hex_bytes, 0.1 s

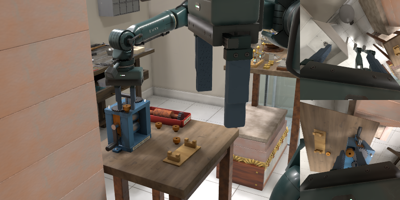R -92 400 1039, 0 100 0, -99 0 12, 31. L 74 147 399, 0 100 0, -12 0 99, 110. Base. Camera 561, -2 35 94, 100 4 0

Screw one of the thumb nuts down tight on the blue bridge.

800800800800800800A69800800800800800800000800800800
